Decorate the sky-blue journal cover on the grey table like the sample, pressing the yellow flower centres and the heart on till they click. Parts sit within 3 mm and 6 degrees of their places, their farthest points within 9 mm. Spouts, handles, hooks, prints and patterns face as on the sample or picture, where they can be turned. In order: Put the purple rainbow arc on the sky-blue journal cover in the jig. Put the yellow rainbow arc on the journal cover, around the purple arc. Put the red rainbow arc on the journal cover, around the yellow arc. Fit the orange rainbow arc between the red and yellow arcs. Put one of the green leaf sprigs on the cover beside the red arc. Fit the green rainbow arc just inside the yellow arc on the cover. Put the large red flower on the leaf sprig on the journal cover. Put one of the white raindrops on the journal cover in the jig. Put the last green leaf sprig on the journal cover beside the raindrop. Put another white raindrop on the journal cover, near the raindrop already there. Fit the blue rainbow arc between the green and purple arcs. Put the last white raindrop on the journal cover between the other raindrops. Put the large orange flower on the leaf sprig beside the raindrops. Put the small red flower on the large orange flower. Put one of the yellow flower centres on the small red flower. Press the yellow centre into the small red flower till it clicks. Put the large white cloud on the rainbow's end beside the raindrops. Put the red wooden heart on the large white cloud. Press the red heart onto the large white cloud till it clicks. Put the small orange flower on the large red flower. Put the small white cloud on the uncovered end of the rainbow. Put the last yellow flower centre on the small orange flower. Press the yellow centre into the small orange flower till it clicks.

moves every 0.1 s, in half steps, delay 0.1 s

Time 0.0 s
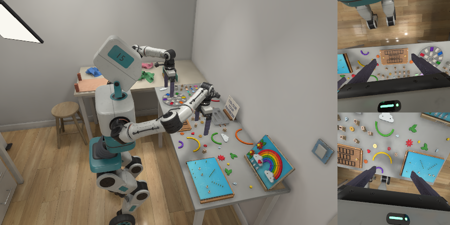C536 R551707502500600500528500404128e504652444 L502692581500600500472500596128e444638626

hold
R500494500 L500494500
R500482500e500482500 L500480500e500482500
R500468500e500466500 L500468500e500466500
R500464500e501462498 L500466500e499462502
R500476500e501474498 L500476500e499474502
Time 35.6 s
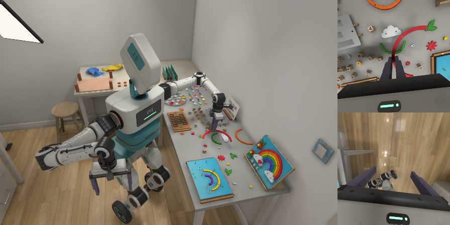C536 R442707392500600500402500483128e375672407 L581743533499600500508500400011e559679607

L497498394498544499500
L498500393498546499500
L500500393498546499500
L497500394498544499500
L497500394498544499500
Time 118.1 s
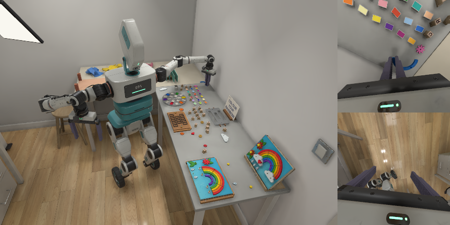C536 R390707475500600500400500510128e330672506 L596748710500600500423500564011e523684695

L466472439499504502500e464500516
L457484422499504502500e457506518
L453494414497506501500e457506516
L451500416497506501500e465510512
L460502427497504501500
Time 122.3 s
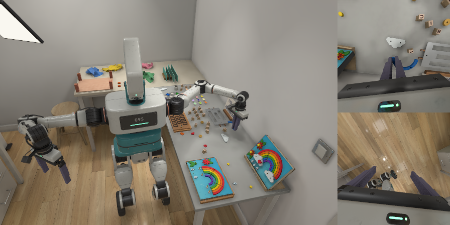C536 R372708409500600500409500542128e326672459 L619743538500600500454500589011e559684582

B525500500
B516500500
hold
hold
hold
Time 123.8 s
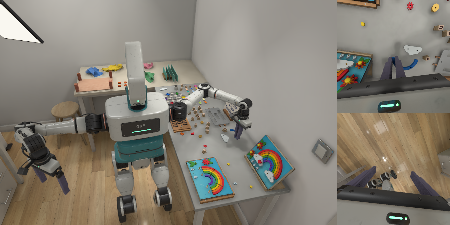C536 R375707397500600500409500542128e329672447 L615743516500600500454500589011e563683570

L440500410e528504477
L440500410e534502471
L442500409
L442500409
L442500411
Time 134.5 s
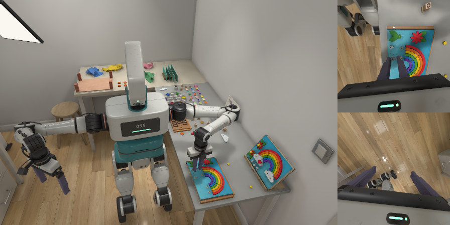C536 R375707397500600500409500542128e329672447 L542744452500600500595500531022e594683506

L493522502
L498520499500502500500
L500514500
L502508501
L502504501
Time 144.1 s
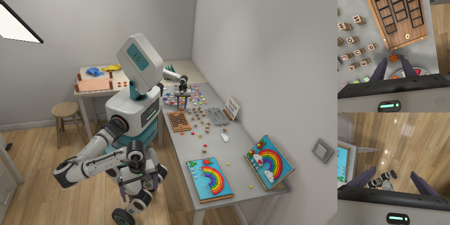C536 R470707389500600500408500460128e402672387 L531760625499600500400499500049e460675642

L500508500
hold
hold
L500500500500500500460
L500500500500500500460
L500500500500500500460
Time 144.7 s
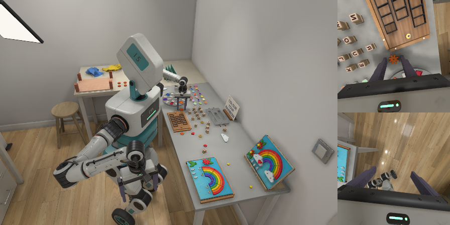C536 R470707389500600500408500460128e402672387 L531762625499600500400499500049e461675642

L500500500500500500460
L500500500500500500490
L500500500500500500490
L500500500500500500490
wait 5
L500494500
L500486500
L499472496
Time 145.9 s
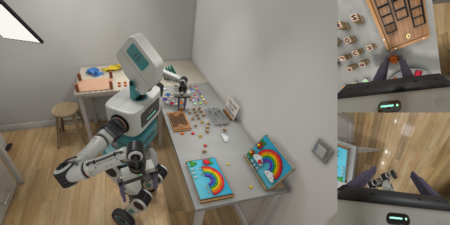C536 R470707389500600500408500460128e402672387 L531761625499600500400499500036e460675642

L501458490e488500498
L507448471500502500500
L513444445
L515450423500504500500
L518462409
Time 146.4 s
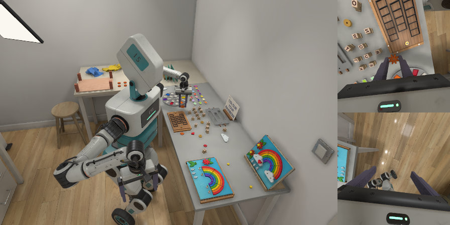C536 R470707389500600500408500460128e402672387 L532749617500600500400500501036e461674642

L518476401498504499500e578510512
L517488397
L516494396498504499500
L511498397
L511500397499504502500
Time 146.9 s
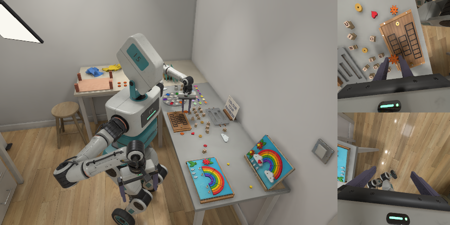C536 R470707389500600500408500460128e402672387 L537744589500600500400500504036e483675645

L511502397
L509502396498504499500
L507500395
L507500395498504499500
L507500395
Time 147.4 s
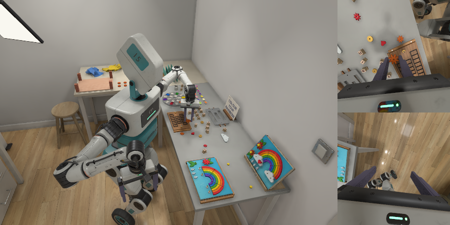C536 R470707389500600500408500460128e402672387 L539744561500600500400500508036e519680636

L505500395500504500500e607518405
L505500395e595510397
L503500394498504499500
L503500396
L505498397498504499500
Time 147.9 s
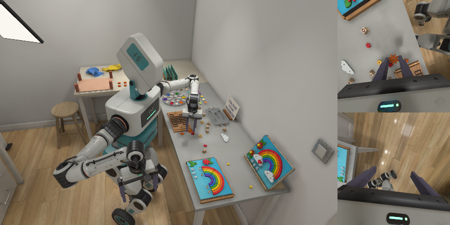C536 R470708389500600500408500460128e402672387 L541744532500600501401500511036e547686609

L505500397498504499500
L503500396498504499500
L503500396498504499500
L505500395498504499500
L507500395498504499500
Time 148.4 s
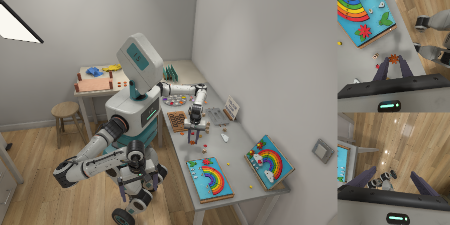C536 R470707389500600500408500460128e402672387 L542744504500600501401499514036e558688579

L507500397498504499500
L506500399498504499500
L506504412
L507508429496504499500
L506514454
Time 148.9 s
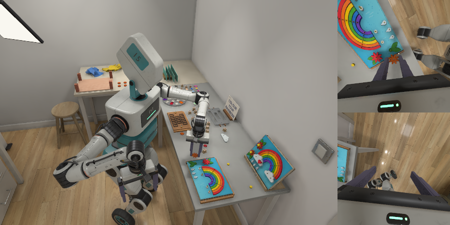C536 R470707389500600500408500460128e402672387 L543745478499600501401499517036e557687552

L503520476
L501520490
L501516498
L500510500
L500506500
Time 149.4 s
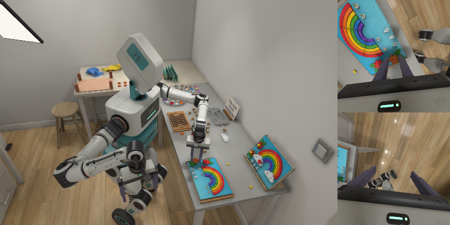C536 R470707389500600500408500460128e402672387 L544749473500600500402500518036e555689547

hold
hold
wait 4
L502502501500496500500
L502506501500492500500
L501512503
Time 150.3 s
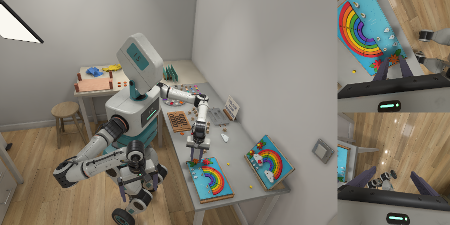C536 R470707389500600500408500460128e402672387 L544750473500600499401500516036e555690547

L499518502
L500520500
L500516500
L500510500
L500506500500500500510
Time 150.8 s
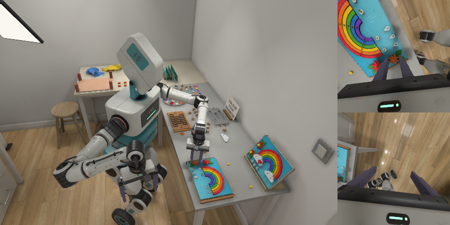C536 R470707389500600500408500460128e402672387 L544754473500600500401500515036e555692547

L500502500500500500506
hold
hold
L500500500
hold
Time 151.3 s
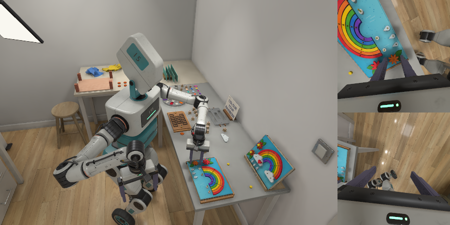C536 R470707389500600500408500460128e402672387 L544754473500600500401500515042e555692547

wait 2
L500494500
L500486500
L501470503
L505458510501500498494
L515460532501504498500
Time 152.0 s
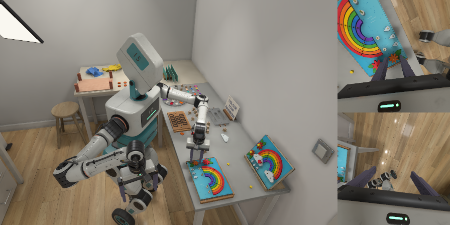C536 R470707389500600500408500460128e402672387 L544751473500600499401500515042e555690547

L527470554500510500500
L539482577502514501500
L546492590502516501500
L548498595502516501500
L549502597502516501500
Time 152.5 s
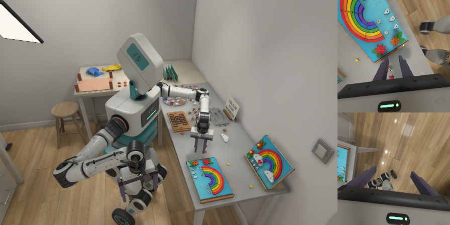C536 R470707389500600500408500460128e402672387 L552744489501600500403501524036e558687564

L548502595502516501500
L544504589502514501500
L536512574502512501500
L526524556500510500500
L517532533
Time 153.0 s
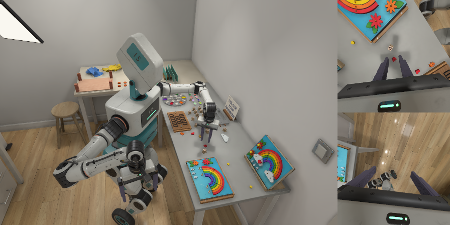C536 R470707389500600500408500460128e402672387 L564745513500600500407500537036e556687587

L508534513
L501528503
L500522500
L500514500
L500506500
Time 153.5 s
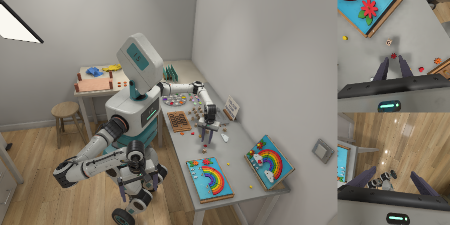C536 R470707389500600500408500460128e402672387 L567753518500600500408500540036e554690592

hold
L500500500
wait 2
L500506500502502501500
L500512500
L500522500
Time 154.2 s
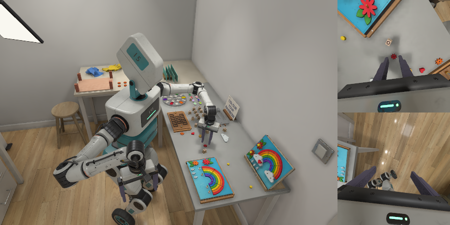C536 R470707389500600500408500460128e402672387 L567755518500600501408500540036e554691592

L500530500e499504504
L500530500
L500524500
L498516499
L499508502
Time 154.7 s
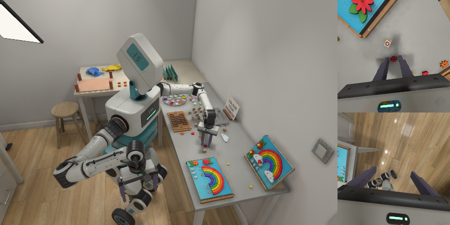C536 R470707389500600500408500460128e402672387 L567762518500600501408500540036e554693591

hold
L500502500
L501500498500500500464
hold
hold
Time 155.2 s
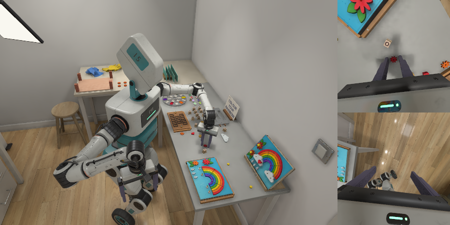C536 R470707389500600500408500460128e402672387 L567762518500600501408500540036e554693591

L500500500
hold
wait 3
L500496500
L500488500
L500472500
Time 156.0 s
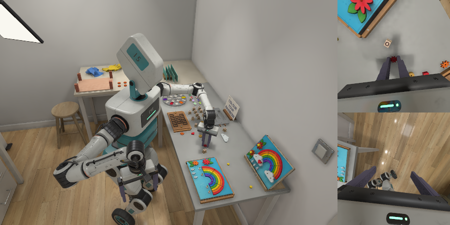C536 R470707389500600500408500460128e402672387 L567762518500600501408500540024e554693591

L497458497
L491450482499498502500
L483448466500496500500
L472452443500492500500
L462456426500488500500
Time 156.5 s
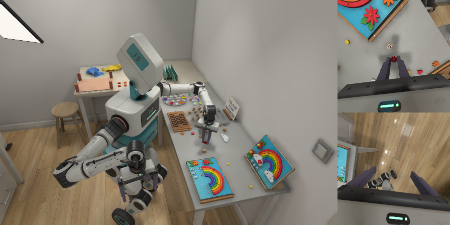C536 R470707389500600500408500460128e402672387 L564750513500600500408500538024e556689588

L458470414500488500500
L454484410500488500500
L454494410498486499500
L456498413498486499500
L459502416497488501500
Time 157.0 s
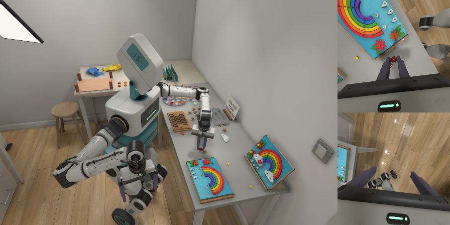C536 R470707389500600500408500460128e402672387 L552744489500600501403500526024e558687565

L463504424497490501500
L472510443498492499500
L480516462498494499500
L489520480
L496518492500498500500
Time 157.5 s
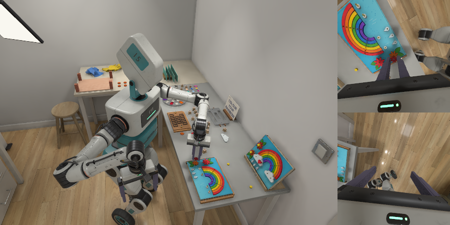C536 R470707389500600500408500460128e402672387 L544746473500600500402500518024e556688547

L501514498
L500510500
L500506500
hold
L500502500
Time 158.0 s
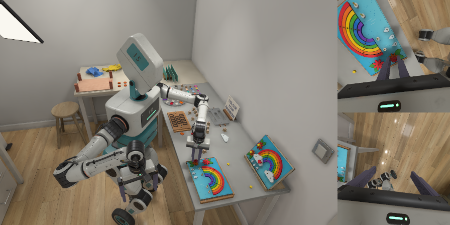C536 R470707389500600500408500460128e402672387 L544749473500600500402500518024e555689546

hold
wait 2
L502502501
L502506501
L500514500
L500518500
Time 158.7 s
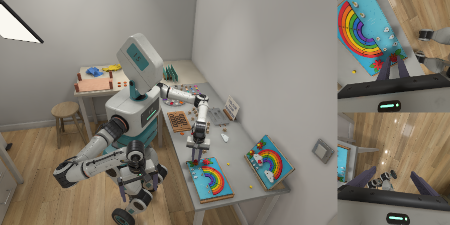C536 R470707389500600500408500460128e402672387 L544750473500600500402500518024e555690547

L500514500
L500508500500500500510
L500504500500500500506
hold
hold
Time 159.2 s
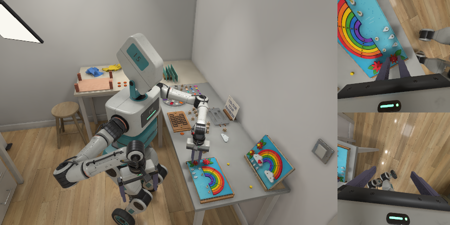C536 R470707389500600500408500460128e402672387 L544753473500600500402500518034e555691547

hold
hold
L500492500
L502484501
L506470500
L516462501501500498497
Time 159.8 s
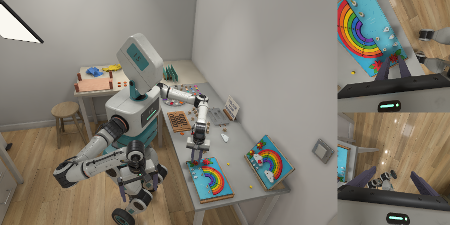C536 R470707389500600500408500460128e402672387 L544751473500600500402500518030e555690547

L545464503
L573474508500498500500
L593488510
L606498510
L610500509499498497500
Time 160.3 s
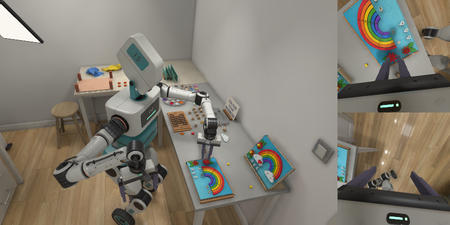C536 R470707389500600500408500460128e402672387 L562744474500600500401500517027e556686548

L608500508
L608500508
L602502509501498498500
L586512508
L565522506
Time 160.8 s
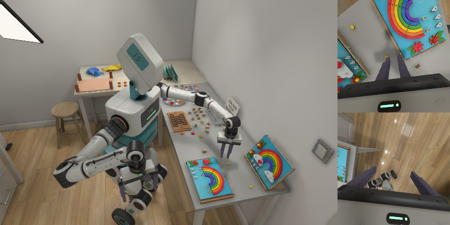C536 R470707389500600500408500460128e402672387 L590744477499600500401499515027e555683544

L539532502
L517536499
L505530497
L501522498
L501514498
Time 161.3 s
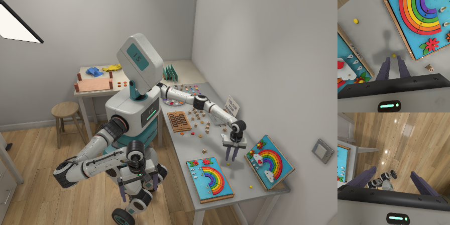C536 R470707389500600500408500460128e402672387 L598752478500600500401500515027e553685538

L500508500
hold
hold
hold
L498504499
L497512497499498502500
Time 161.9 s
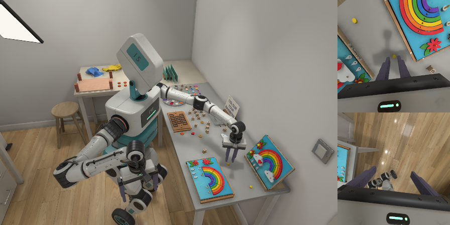C536 R470707389500600500408500460128e402672387 L597754478501600500401501515027e553686538

L498522499
L498528499
L500528500
L501522498
L500516500
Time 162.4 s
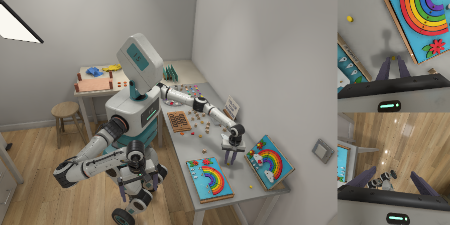C536 R470707389500600500408500460128e402672387 L597760477500600500401500514027e552689537

hold
L500502500
hold
L500500500500500500473
hold
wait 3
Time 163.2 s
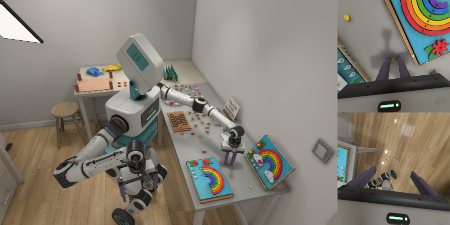C536 R470707389500600500408500460128e402672387 L597762477500600500401500514027e552690537

hold
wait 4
L500496500
L500488500
L500472500
L496456501
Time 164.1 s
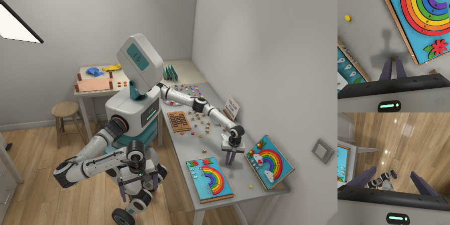C536 R470707389500600500408500460128e402672387 L597761477500600500401500514014e552690537

L478448497
L458446495
L432450496
L412458494
L400472492
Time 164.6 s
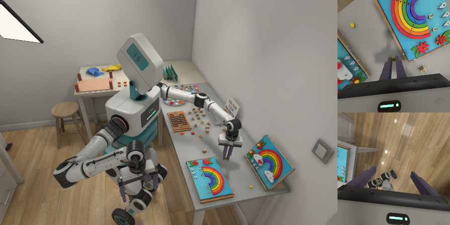C536 R470707389500600500408500460128e402672387 L588747476501600500401501514014e555684544

L398486491
L398496491
L398500491
L400502490499498502500
L408504492
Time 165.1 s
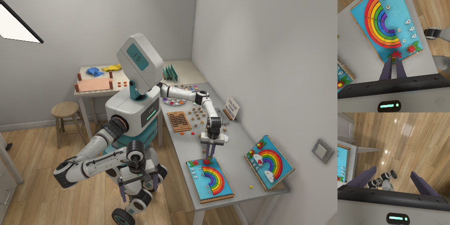C536 R470707389500600500408500460128e402672387 L561743474501600500401501514014e556685549

L428510495
L451516495501500503500
L476520497
L490518499
L498514499
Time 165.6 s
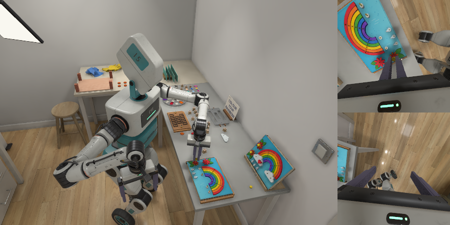C536 R470707389500600500408500460128e402672387 L544746473500600500401500513014e555687547

L500512500
hold
L500504500
hold
hold
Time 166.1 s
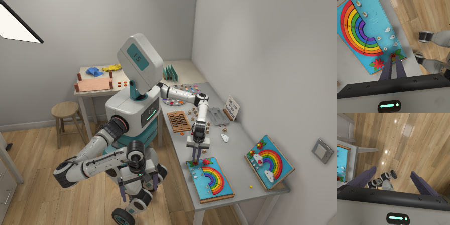C536 R470707389500600500408500460128e402672387 L544749473500600500401500514014e555689547

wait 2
L503504499
L503510499
L500514500
L499512502
L500508500
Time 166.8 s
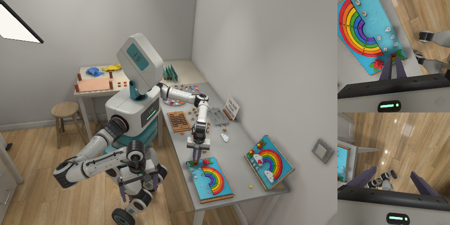C536 R470707389500600500408500460128e402672387 L544751473500600500401500514014e555689547

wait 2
L500508500
L500514500
L500518500
L500522500500500500500
L499520502
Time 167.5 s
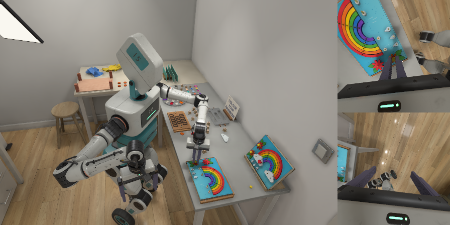C536 R470707389500600500408500460128e402672387 L544752473500600499401500514014e555690547

L499516502
L499508502
L499500502
L499494502
L500492500
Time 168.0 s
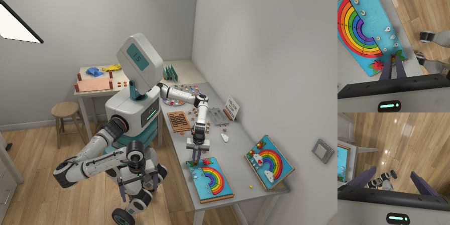C536 R470708389500600500408500460128e402672387 L544753473500600499401500514014e555690547

L500492500
hold
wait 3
L500500500500500500510
L500500500500500500506
hold
